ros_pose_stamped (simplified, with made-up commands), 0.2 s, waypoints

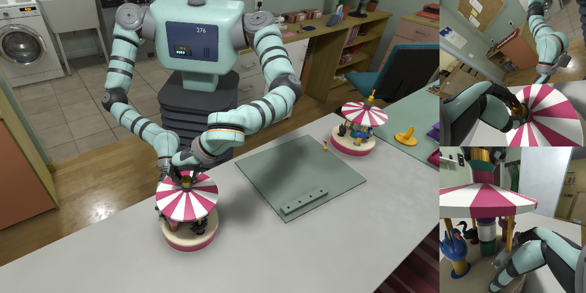R 547 64 55, 33 59 -74, 91 -40 9, 81, tips 14 -7 103, 18 89 104, 3 89 105. L 575 108 215, 0 0 -100, -6 100 0, 19, tips 13 -23 104, 20 -55 105, 6 -54 105. Base. Camera 1002 263 711, -75 -12 -65, -18 98 2
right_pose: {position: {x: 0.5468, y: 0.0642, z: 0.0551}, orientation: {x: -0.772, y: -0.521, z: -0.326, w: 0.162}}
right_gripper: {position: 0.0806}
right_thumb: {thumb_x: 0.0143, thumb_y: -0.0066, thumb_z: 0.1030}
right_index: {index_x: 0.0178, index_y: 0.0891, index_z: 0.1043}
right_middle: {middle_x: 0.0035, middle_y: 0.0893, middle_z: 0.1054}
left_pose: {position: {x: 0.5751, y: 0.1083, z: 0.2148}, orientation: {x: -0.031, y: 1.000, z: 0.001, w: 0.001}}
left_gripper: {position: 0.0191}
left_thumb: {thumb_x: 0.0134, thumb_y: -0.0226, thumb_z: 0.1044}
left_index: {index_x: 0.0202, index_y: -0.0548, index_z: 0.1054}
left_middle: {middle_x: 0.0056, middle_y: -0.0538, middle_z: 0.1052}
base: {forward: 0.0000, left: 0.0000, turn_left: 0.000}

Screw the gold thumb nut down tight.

right_pose: {position: {x: 0.5469, y: 0.0633, z: 0.0484}, orientation: {x: -0.775, y: -0.520, z: -0.319, w: 0.167}}
right_gripper: {position: 0.0801}
right_thumb: {thumb_x: 0.0115, thumb_y: -0.0058, thumb_z: 0.1028}
right_index: {index_x: 0.0178, index_y: 0.0890, index_z: 0.1043}
right_middle: {middle_x: -0.0025, middle_y: 0.0854, middle_z: 0.1064}
left_pose: {position: {x: 0.5757, y: 0.1094, z: 0.2141}, orientation: {x: -0.039, y: 0.999, z: 0.000, w: 0.001}}
left_gripper: {position: 0.0049}
left_thumb: {thumb_x: 0.0134, thumb_y: -0.0281, thumb_z: 0.1029}
left_index: {index_x: 0.0197, index_y: -0.0523, index_z: 0.1044}
left_middle: {middle_x: 0.0051, middle_y: -0.0513, middle_z: 0.1042}
base: {forward: 0.0000, left: -0.0001, turn_left: 0.000}
